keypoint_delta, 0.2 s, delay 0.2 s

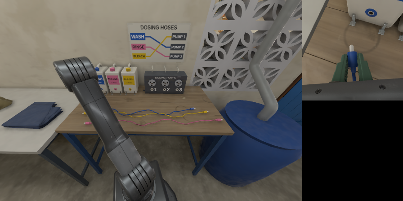R -483 481 717, -22 82 52, 92 0 39, 17. Base. Camera 553, 0 61 79, 100 0 0

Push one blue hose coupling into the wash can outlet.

R484513537552500521525501497 B500500500
